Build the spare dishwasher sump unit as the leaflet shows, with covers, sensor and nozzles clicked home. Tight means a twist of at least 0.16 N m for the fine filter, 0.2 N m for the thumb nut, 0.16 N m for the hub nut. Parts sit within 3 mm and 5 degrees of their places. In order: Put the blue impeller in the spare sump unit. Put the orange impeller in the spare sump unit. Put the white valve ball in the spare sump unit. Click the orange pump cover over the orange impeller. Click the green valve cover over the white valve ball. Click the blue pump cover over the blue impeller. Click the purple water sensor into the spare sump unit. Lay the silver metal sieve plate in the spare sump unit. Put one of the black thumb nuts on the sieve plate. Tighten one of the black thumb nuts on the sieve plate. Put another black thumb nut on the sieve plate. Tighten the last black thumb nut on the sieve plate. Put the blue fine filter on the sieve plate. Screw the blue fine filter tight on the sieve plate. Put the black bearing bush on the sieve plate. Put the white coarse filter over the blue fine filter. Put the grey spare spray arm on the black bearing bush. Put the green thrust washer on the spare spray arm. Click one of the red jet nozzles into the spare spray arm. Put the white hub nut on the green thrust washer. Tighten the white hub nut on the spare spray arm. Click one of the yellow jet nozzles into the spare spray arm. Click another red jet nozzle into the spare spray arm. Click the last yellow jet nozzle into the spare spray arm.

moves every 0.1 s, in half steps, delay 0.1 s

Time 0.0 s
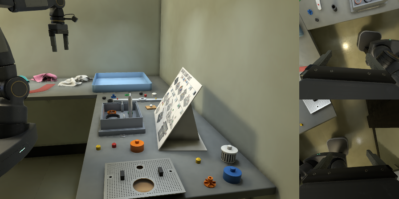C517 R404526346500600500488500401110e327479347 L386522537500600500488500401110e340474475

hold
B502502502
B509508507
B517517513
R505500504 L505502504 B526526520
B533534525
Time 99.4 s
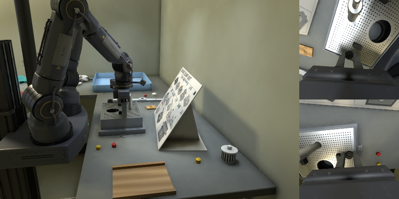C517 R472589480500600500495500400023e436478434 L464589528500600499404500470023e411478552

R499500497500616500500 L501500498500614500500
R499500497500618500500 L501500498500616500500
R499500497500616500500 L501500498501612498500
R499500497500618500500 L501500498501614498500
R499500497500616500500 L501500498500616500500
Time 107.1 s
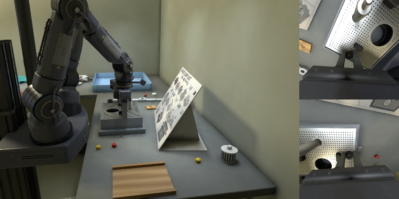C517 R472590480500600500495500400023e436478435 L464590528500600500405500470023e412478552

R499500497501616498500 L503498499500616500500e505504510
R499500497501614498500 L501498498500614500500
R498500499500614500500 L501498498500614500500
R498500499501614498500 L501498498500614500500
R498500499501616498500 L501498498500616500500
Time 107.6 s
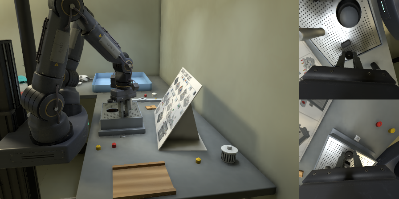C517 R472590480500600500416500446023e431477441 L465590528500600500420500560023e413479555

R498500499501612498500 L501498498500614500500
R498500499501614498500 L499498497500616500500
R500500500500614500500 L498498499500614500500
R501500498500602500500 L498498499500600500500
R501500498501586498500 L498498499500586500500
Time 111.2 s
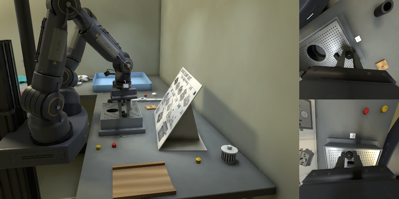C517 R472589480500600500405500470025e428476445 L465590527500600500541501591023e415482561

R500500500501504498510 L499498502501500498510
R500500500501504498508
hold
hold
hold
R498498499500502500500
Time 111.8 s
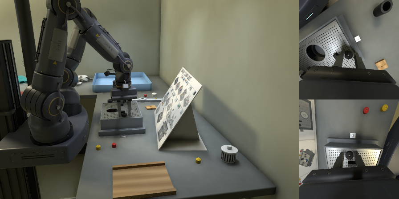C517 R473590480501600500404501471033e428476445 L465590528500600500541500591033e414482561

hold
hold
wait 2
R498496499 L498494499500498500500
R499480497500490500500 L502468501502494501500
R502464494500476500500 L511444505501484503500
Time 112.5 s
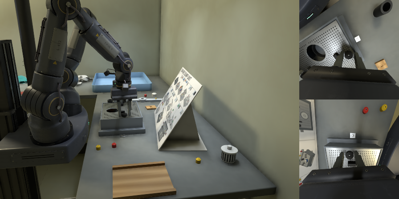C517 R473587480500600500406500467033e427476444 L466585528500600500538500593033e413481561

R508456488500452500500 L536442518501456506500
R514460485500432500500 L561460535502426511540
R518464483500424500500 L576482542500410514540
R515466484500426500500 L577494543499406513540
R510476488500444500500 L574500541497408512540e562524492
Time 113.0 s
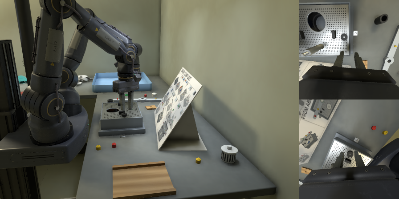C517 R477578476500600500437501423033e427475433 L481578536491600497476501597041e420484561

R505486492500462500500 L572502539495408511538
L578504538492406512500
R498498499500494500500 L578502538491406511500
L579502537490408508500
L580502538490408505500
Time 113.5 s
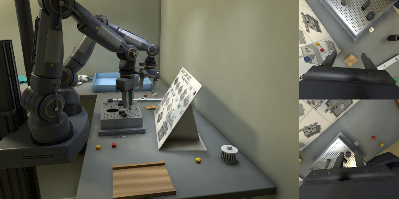C517 R477576475500600501451501413033e427475431 L504579547491597478408500538079e435492561

L582502539487408501500
L584502540487408499500
L585502541487406499500
L584502540488408497500
L589500543487406494500
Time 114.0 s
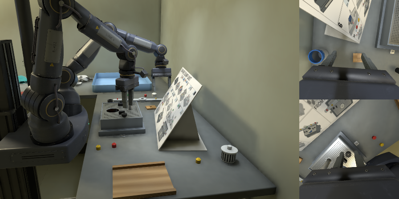C517 R477576475500600501451501413033e427475431 L527580558515594468410500456079e444500563

L588500545489408491500
L585502545490410489500e526516481
L583504541493414488500e529516473
L563510528497438491500
L542518515499460494500
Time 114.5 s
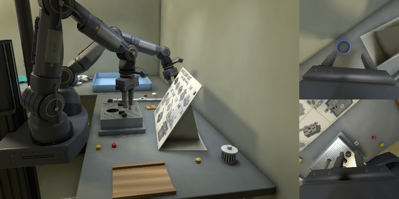C517 R477576475500600501451501413033e427475431 L547582569541590482461500408079e450505560

L520512506499482497500
L506502502
hold
L497498498501500498500
hold
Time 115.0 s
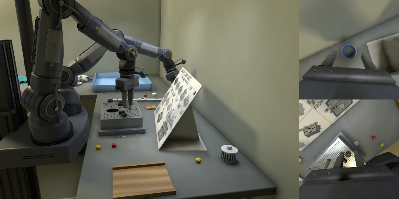C517 R477576475500600500451501413033e427475431 L549584570543589484465500406079e452506559

L498498499
hold
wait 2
L502516497
L508534495
L513540494499500502500
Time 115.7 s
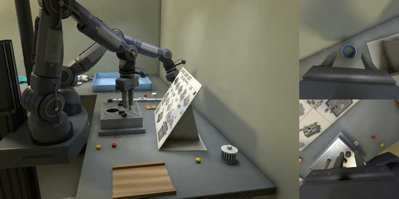C517 R477576475500600501451501413033e427475431 L550587569543589484465500406079e453508559

L513532494
L510526495
L508520495
L504510498
hold
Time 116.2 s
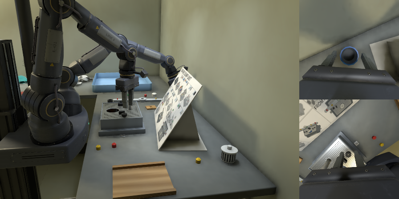C517 R477576475500600500451501413033e427475431 L553594568542589484465499406079e457514559

L498498499
L497498498500500500496
hold
L498498499501500498496
hold
L498498499500500500496
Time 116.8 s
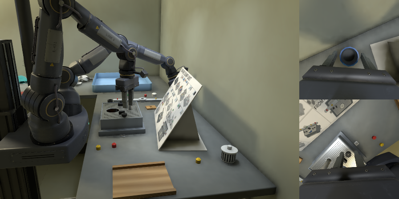C517 R477576475500600501451501413033e427475431 L553594568543589484465500406075e457513559

hold
L498498499500500500496
hold
L498498499500500500496
hold
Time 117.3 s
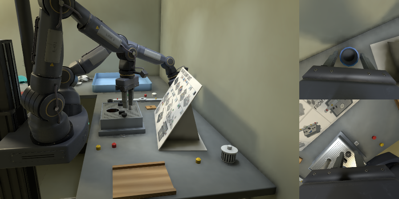C517 R477576475500600500451501413033e427475431 L553594568543589484465500406067e457513559

L498498499500500500496
hold
L498498499500500500496
hold
L498498499500500500496
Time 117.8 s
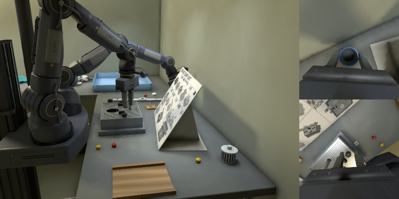C517 R477576475500600500451501413033e427475431 L553594568542589484465500406059e457514559

hold
L497498498500500500496
L497498498500500500505
hold
L498498499
hold
L497494501
L486468503
L470436507
L442412498501504498500
L418410487500510500500
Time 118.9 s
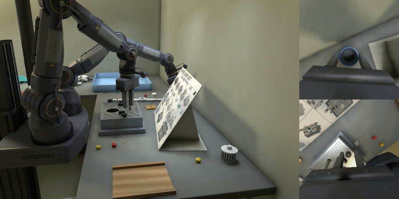C517 R478576475500600500451501413033e427475431 L549585569543589484465500406059e450504559

L399428468500516500500
L388452452500520500500
L380472439500522500500
L379484434501524503500
L380490432501526503500
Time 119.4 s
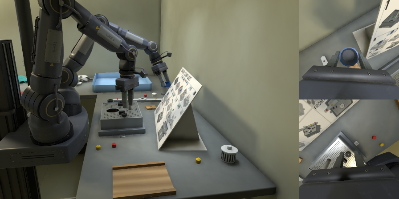C517 R477576475500600500451501413033e427475432 L518571557540589477449500414059e424485560

L379490429499526502500
L377490428499526502500
L380490427499528502500
L382490421500532500500
L387490420500532500500
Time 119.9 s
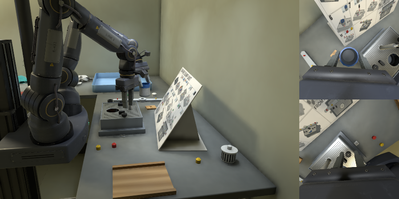C517 R477576475500600500451501413033e427475432 L490569540533589469432500427059e400478560

L391488411500538500500
L400486404499542502500
L414484394501550503500
L426486386500554500500
L440506390500554500500
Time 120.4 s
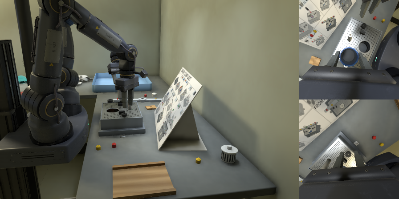C517 R477576475500600500451501413033e427475432 L464566515519589459409500458059e387477560

L453530410499544502500
L473542447499526502500
L490538479
L497524498
hold
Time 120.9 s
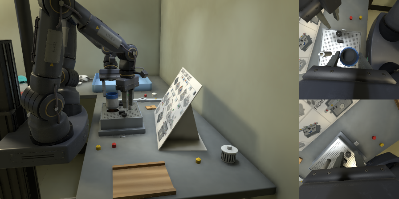C517 R478576475500600501451501413033e427475432 L456574500508589455401500483059e396477558

hold
hold
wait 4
L498504499500502500500
L498508499
L498514499
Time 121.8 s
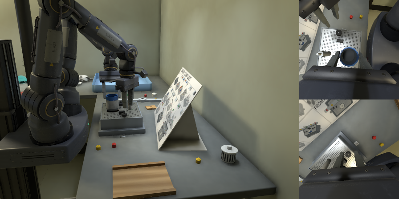C517 R477576475500600501451501413033e427475432 L456575500507589455401500484059e397477558

L498518499
L498528499e521500490
L500536500
L498538499
L497536501
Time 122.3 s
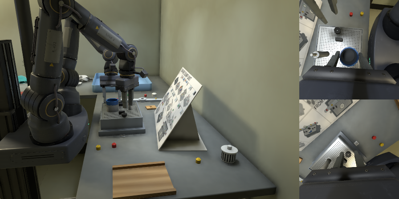C517 R477576475500600501451501413033e427475432 L456583500507589455401500484059e403477556

L497522501
hold
hold
hold
R495490504500478500534 L500500500500500500510
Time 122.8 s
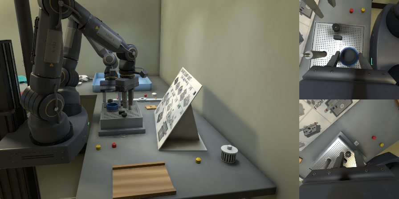C517 R477576475500600501451501413033e427475432 L456586500507589455401500484059e406478556

R492480509500452500500 L500500500500500500507
R488480511498428499500
R486486515498412499500
R484490518500406500500
R484490518500404500500 L497494501
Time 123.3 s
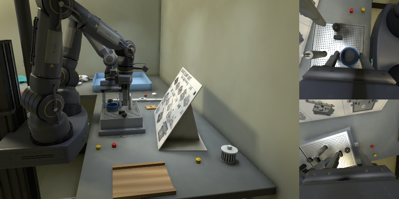C517 R475572479500600500515500401067e428476429 L456586500507589455401500484066e406478556

R483492515500402500500 L495472508503496499500
R482494517500402500500 L493452526506488499500
R482496517500402500500 L486466570515472503500
R482496517500402500500 L478496612523456508486
R484496518500400500500 L474514633526448512500
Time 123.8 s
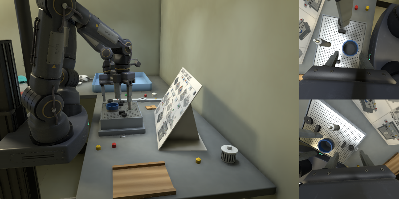C517 R471571483500600500586500450067e430476427 L454580514513593466406500465066e390477559

R484496518500404500500 L473518635526446515500
R483496515498404499500 L469520637525446516500
R483496515500404500500 L468520634524446518500
R483496515500402500500 L466520633523446520500
R485496516500402500500 L467522624522450521500
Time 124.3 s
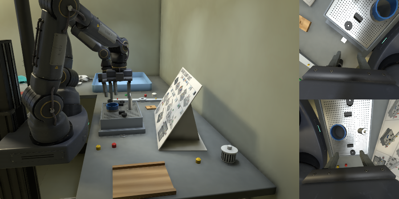C517 R466570488500600500590500544067e432477426 L445586552507600494437499422052e380478561

R485496516500404500500 L476524589515464517500
R484496518500402500500 L484526554510478511500
R483496515500402500500 L493516526504488505500
R483496515500402500500e508502503 L495506508
R483496515500402500500
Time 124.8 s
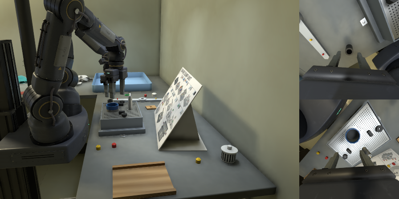C517 R463570493500600500531500595067e436478427 L443590563500600499450500413052e385478561

R484494518500404500500
R485496516500402500500
R483498515502404501500
R483498515502402501500
R483498515500400500500
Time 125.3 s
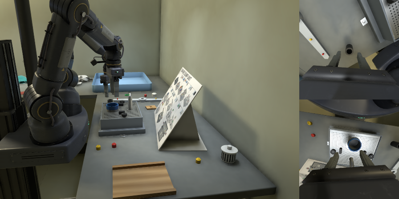C517 R459569497500600500445500584067e440480427 L442590563500600500450500414052e385478561

R483502515500406500500
R485504516500412500500
R488506511501430498500
R491510506501454498500
R494508501500478500500
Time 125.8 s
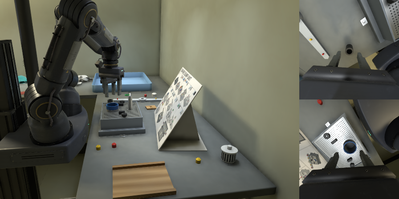C517 R456570501501600500404501529067e445482429 L442590563500600500450500414052e385478561

hold
R498500499500498500500
hold
hold
R497498498
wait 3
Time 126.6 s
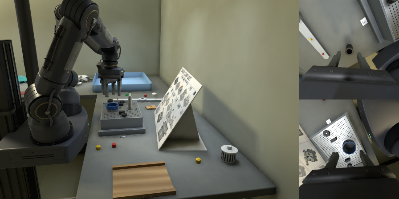C517 R456571501500600500403501526067e446483429 L443590563500600500450500414052e385478561

hold
L499498497
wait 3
R498524499e519510503 L497518498502500501500
R498548499502500501500e532518509 L495536497
R501562498 L497542498
R500558500 L498536499
R497546501 L498530499
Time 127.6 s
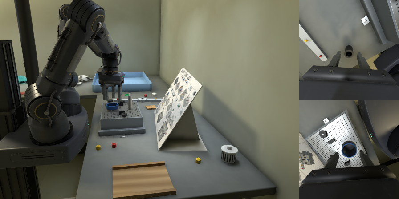C517 R456581501500600500403500526067e452486432 L442597563500600500450500414052e394478561

R497534498 L497524498
R499518497 L497512498
R498506499 L498502499
hold
R498498499500500500496 L498498499500500500496
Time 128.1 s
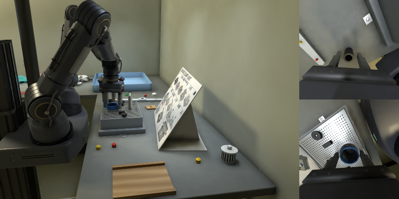C517 R456587501500600500403500526067e454488434 L442602563500600500450500414052e398478561

hold
R498498499500502500496 L498498499500500500496
hold
R498500499500500500496
L498500499500500500496
R499498497500500500496
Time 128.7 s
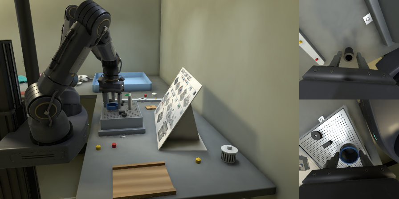C517 R456587502500600500403500526063e454488435 L442602563500600500450500414048e398478561

L499498497500500500496
R499498497501500498496
L499498497501500498496
R499498497500500500496
R499498497500500500505
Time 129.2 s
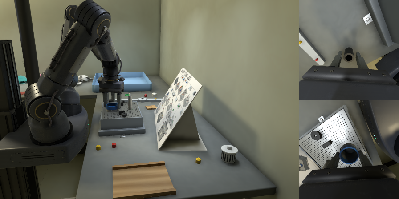C517 R456587502500600501404500526059e454488434 L442602563500600500450500414044e398478561

hold
hold
L498498499500500500496
hold
L498498499500500500496
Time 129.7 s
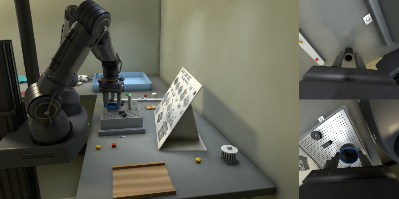C517 R456587502500600501404500526059e454488434 L442602563500600500450500414036e398478561

hold
L498500499500500500496
hold
L498500499500500500496
hold
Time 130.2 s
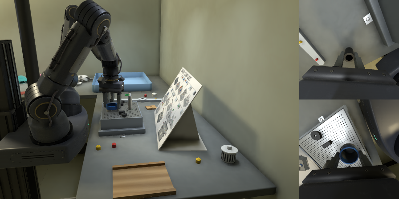C517 R456587502500600501404500526059e454488434 L442602563500600500450500413030e398478561

L498500499500500500496
L499500497500500500505
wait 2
R499500497
R499502497500508500500
R499502497500546500500
R499502497500590500500
R499502497500612500500
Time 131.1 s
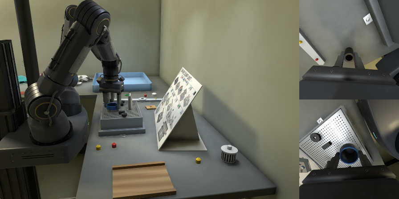C517 R456587502500600501412500547059e452486436 L442602563500600500450500413030e398478561

R499502497500616500500
R499502497500616500500
R499502497500618500500
R499502497500616500500
R499502497500618500500
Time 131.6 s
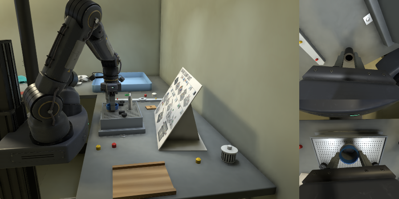C517 R456588501500600500497500600059e444482439 L442602563500600500450500413030e398478561

R499502497500616500500
R498502499500618500500e465488520
R498502499500616500500
R498502499500616500500
R499502497500616500500
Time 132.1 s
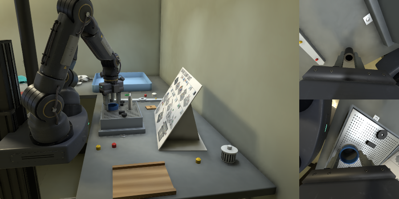C517 R456588501500600500586500551059e436479444 L442602563500600500450500413030e398478561

R501502498500616500500
R501502498500616500500
R501502498500618500500
R501502498500616500500e465494528
R501502498500616500500
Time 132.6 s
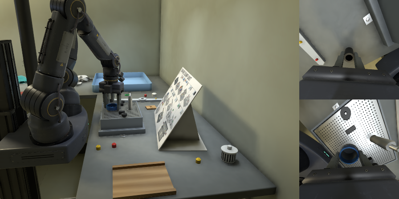C517 R455588501500600500586500449059e428477450 L442602563500600500450500414030e398478561

R501502498500616500500
R501502498500616500500
R501502498500618500500
R501502498500616500500
R501502498501616498500
